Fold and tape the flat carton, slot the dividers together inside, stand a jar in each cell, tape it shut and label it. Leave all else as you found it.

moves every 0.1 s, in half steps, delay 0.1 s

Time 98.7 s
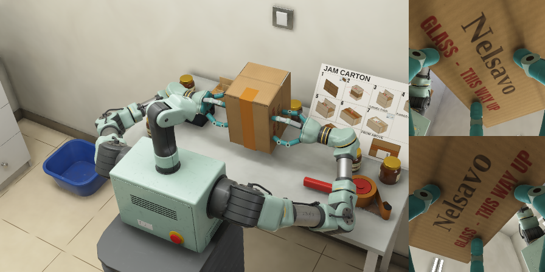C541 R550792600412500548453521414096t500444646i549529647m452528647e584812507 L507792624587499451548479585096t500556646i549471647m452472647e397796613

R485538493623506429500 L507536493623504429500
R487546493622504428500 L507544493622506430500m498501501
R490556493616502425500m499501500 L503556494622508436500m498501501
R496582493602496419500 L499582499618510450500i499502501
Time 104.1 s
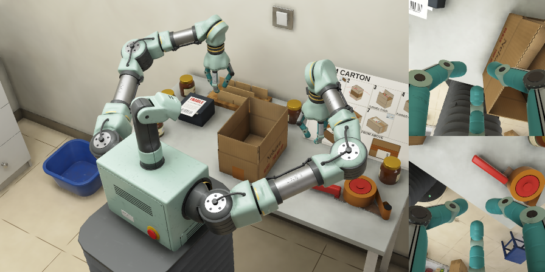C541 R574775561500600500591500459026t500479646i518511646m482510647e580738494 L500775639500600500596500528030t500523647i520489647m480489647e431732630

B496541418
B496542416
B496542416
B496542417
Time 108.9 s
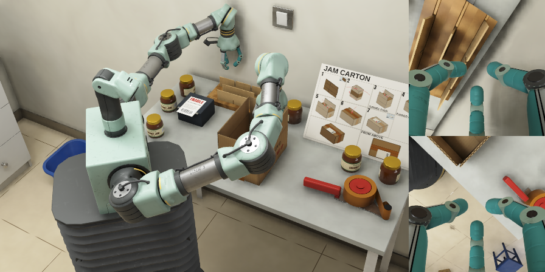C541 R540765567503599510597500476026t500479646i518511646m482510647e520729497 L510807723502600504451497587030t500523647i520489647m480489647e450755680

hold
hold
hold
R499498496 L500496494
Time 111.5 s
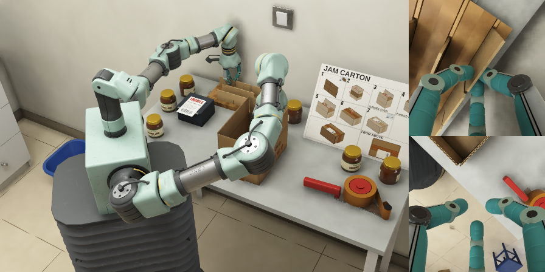C541 R540765567503599510597500476026t500479646i518511646m482510647e520729497 L511828722502600504451497587003t500508648i511494648m492496648e450766681

R496498498 L499488496t500470475i461523460m537521461
R491498505 L497450494t500471477m536520463
R486498517 L497404491i462522462
R481500524 L499370482500506500500
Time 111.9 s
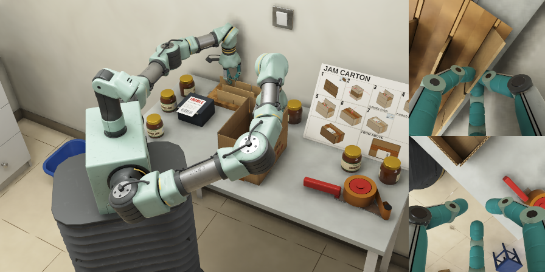C541 R540765567503599510597500476026t500479646i518511646m482510647e520729497 L511826722502600504451497587000t500506645i508495646m495497645e450766681

R480500528 L502358465500512500500
R480500528 L507362444499520501500i463522462
R480500528 L510368424499528501500
R480500528 L513374410497532503500
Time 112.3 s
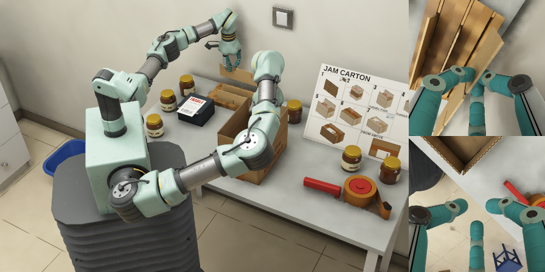C541 R537765572503599510597500476026t500479646i518511646m482510647e520729502 L512804717502600504457497590000t500506645i508495646m495498645e448754681

R480500528 L515378403497536503500
R480500531 L516388396497536503500
R480500531 L519400390497538503500
R480500531 L522420382497542503500
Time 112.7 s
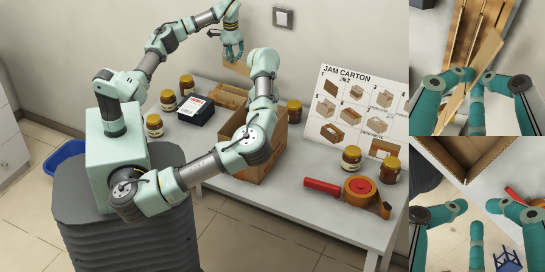C541 R534766576503599510597500476026t500479646i518511646m482510647e519729505 L514788704502600503472498596000t500506645i508495646m495498645e448747680

R478500529 L525440373497548503500
R480500528 L528462362499554501500
R480500528 L530480355499556501500
R480500528 L531492351499558501500
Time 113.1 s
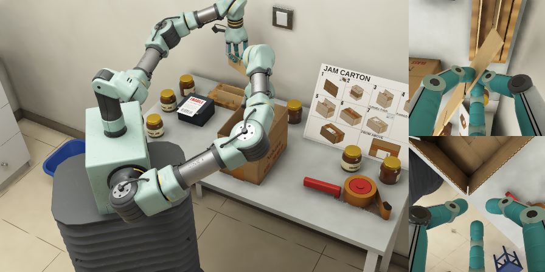C541 R532766582503599510597500476026t500479646i518511646m482510647e518729510 L518778686501600501496499600000t500506645i508495646m495498645e451741678

R478500529 L534498348499558501500
R478500529 L533500346499558501500e561504469
R478500529 L534500348499558501500e572506462
R480500528 L533502346499558501500e574504456
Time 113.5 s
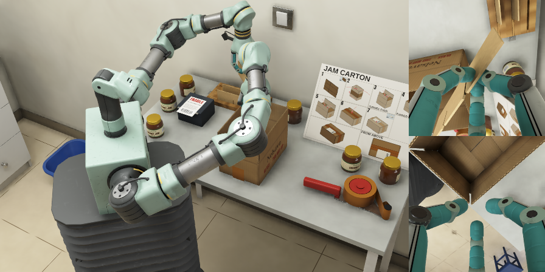C541 R529767586503599510597500476026t500479646i518511646m482510647e517729514 L524777663501600501527499596000t500506645i508495646m495498645e457740674

R481500529 L533500346499558501500e580500448
R481500529 L533502346499558501500
R480500528 L531500354499554501500
R483500519 L522500393500540500500
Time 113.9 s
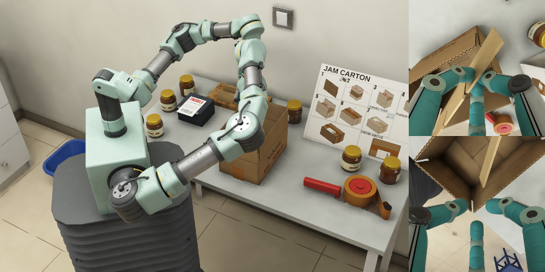C541 R526767591503599510597500476026t500479646i518511646m482510647e515729519 L529778639500600500555500583000t500506645i508495646m495498645e468740667

L511498437
R494498503 L503496475499510499500
hold
L499498496
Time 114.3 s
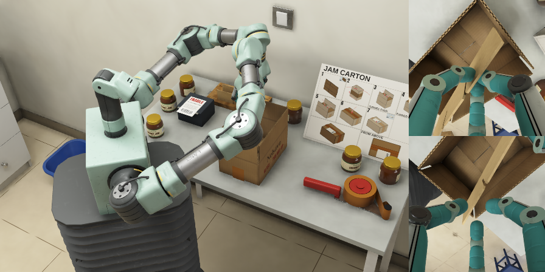C541 R524767594503599510597500476026t500479646i518511646m482510647e514729521 L532778626500600501569500572000t500506645i508495646m495498645e475739662

hold
hold
hold
R497496494
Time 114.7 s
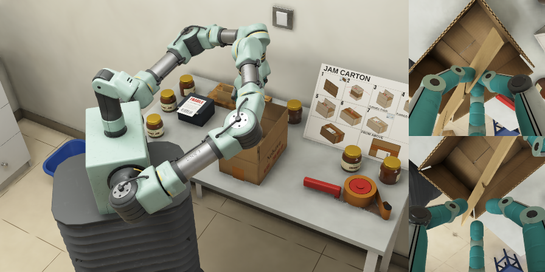C541 R524767594503599510597500476026t500479646i518511646m482510647e514729521 L533778626500600500569500572000t500506645i508495646m495498645e475739662

hold
hold
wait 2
R506528503503498500500t500502499i497498498m504498498
R513554507504496502500t500511495i486492493m514492493e517552503
